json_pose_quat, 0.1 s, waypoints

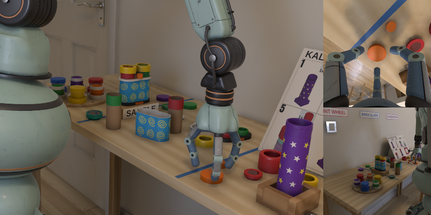R 199 -422 33, 1 -1 -100, 27 -96 1, 69, tips 0 -42 146, 36 21 146, -37 21 146. Base. Camera -523 -990 451, 66 68 -30, 73 -68 6
{"arm": {"position": [0.199, -0.422, 0.033], "rotation": [0.004, 0.990, 0.139, 0.003], "gripper": 0.069, "thumb": [0.000, -0.042, 0.146], "index": [0.036, 0.021, 0.146], "middle": [-0.037, 0.021, 0.146]}, "base": [0.000, 0.000, 0.000]}

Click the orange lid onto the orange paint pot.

{"arm": {"position": [0.199, -0.421, 0.019], "gripper": 0.061, "thumb": [0.000, -0.038, 0.146], "index": [0.032, 0.019, 0.146], "middle": [-0.033, 0.019, 0.146]}}
